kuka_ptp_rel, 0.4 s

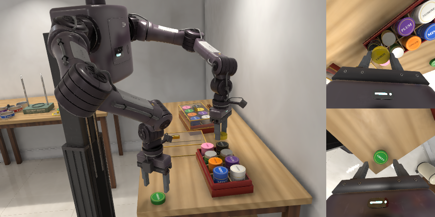R joints 63 52 -110 115 -56 -32 72, 295 -194 63, 0 0 -100, 96 -27 0, 72. L joints 75 23 -98 79 -74 -11 -54, 494 89 137, 0 0 -100, -34 -94 0, 53. Torso joints 878. Base. Camera 566 -909 613, -28 90 -33, 96 28 -7

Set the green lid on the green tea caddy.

R: PTP_REL {A1 -0.02, A2 -0.07, A3 -0.01, A4 0.07, A5 -0.06, A6 -0.10, A7 0.14}
L: PTP_REL {A1 0.66, A2 -6.33, A3 -0.32, A4 -7.46, A5 0.07, A6 1.86, A7 -4.36}
L: GRIP(42.8)
